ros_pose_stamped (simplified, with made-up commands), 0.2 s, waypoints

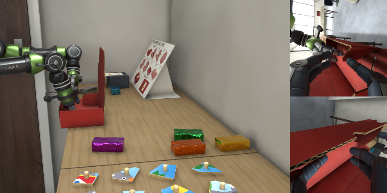R 465 -9 38, 23 67 -71, -17 74 64, 46, tips 0 -32 145, 12 32 147, -12 32 147. L 440 97 76, -7 -94 -35, 2 35 -94, 32, tips 0 25 146, 12 -23 146, -12 -24 146. Base. Camera 526 -1176 394, 18 95 -26, 98 -19 0
right_pose: {position: {x: 0.4653, y: -0.0095, z: 0.0380}, orientation: {x: -0.039, y: 0.923, z: 0.355, w: 0.141}}
right_gripper: {position: 0.0464}
right_thumb: {thumb_x: 0.0000, thumb_y: -0.0319, thumb_z: 0.1451}
right_index: {index_x: 0.0115, index_y: 0.0316, index_z: 0.1468}
right_middle: {middle_x: -0.0115, middle_y: 0.0317, middle_z: 0.1468}
left_pose: {position: {x: 0.4397, y: 0.0973, z: 0.0759}, orientation: {x: -0.028, y: -0.820, z: 0.571, w: 0.022}}
left_gripper: {position: 0.0318}
left_thumb: {thumb_x: 0.0000, thumb_y: 0.0255, thumb_z: 0.1458}
left_index: {index_x: 0.0115, index_y: -0.0233, index_z: 0.1463}
left_middle: {middle_x: -0.0115, middle_y: -0.0237, middle_z: 0.1464}
base: {forward: 0.0000, left: 0.0000, turn_left: 0.000}

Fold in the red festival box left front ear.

right_pose: {position: {x: 0.4584, y: -0.0089, z: 0.0238}, orientation: {x: -0.033, y: 0.924, z: 0.360, w: 0.127}}
right_gripper: {position: 0.0749}
right_thumb: {thumb_x: 0.0000, thumb_y: -0.0606, thumb_z: 0.1451}
right_index: {index_x: 0.0115, index_y: 0.0315, index_z: 0.1467}
right_middle: {middle_x: -0.0115, middle_y: 0.0316, middle_z: 0.1467}
left_pose: {position: {x: 0.4227, y: 0.0831, z: 0.0755}, orientation: {x: -0.027, y: -0.819, z: 0.572, w: 0.021}}
left_gripper: {position: 0.0313}
left_thumb: {thumb_x: 0.0000, thumb_y: 0.0245, thumb_z: 0.1448}
left_index: {index_x: 0.0115, index_y: -0.0234, index_z: 0.1466}
left_middle: {middle_x: -0.0115, middle_y: -0.0242, middle_z: 0.1467}
base: {forward: 0.0000, left: -0.0001, turn_left: 0.000}
